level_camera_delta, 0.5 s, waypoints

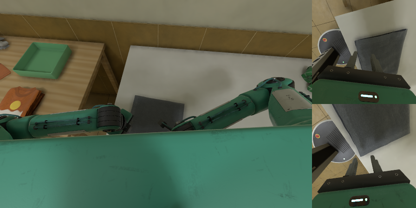R 105 632 137, 6 99 16, 41 -17 89, 42. L -134 621 193, 8 98 16, 51 -18 84, 42. Base. Head -3 63. Camera 1524, 0 89 45, 100 0 0

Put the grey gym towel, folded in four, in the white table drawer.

R508498510493567506500 L624489576493560507500 B500500500 E501499
